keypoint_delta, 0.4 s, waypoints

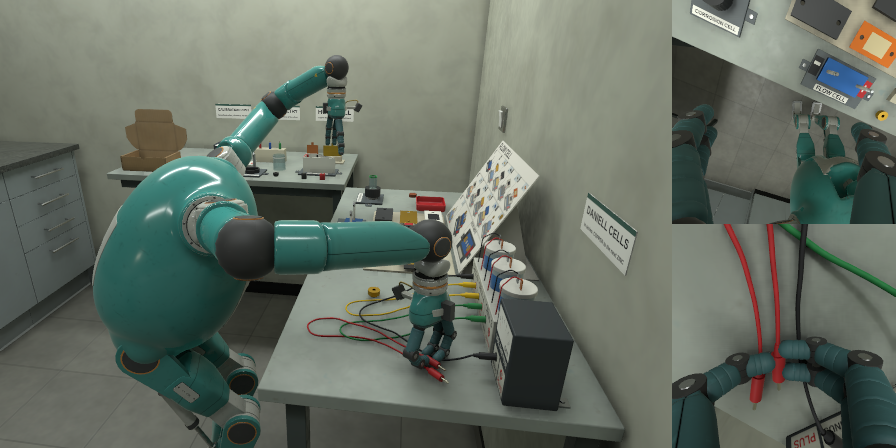R 173 533 673, 7 100 -6, 72 -1 69, 3, tips 0 -16 129, 12 4 129, -12 5 130. L 1 293 1432, -1 100 0, 22 0 -98, 126, tips 0 75 145, 12 -74 147, -12 -74 147. Base. Camera 535, 0 37 93, 100 0 0

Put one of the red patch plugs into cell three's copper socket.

R508467506523500530507496530t500522485i500484490m500481487 L500500500 B500500500
